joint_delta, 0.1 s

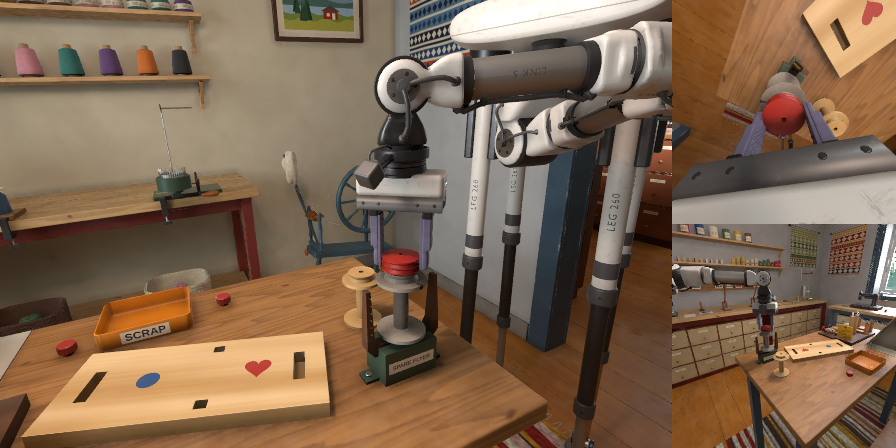R joints -56 108 87 107 71 87 -75, 709 4 183, -1 0 -100, 40 -92 0, 52. Torso joints 638. Base. Camera 1096 280 385, -66 -69 -30, -71 70 -5

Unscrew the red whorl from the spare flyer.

R503506503498498500210491 T499 B500500500
